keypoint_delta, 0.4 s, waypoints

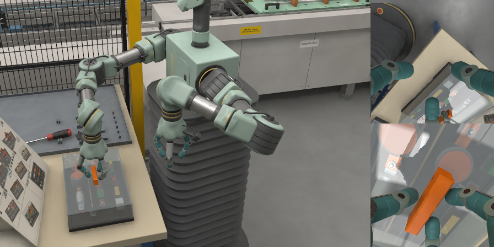R -291 1064 1263, 0 100 0, 97 0 26, 34, tips 0 -26 146, 21 13 146, -21 13 146. L -20 870 1117, 0 100 1, -9 1 -100, 48, tips 0 32 146, 28 -16 146, -28 -16 147. Base. Camera 2027, 1 56 83, 100 -3 0

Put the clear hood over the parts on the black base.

R509440521498500497506500499t500498500i501500500m499500500 L500500500499500495500500504t500500500i500500500m500500500 B500501500
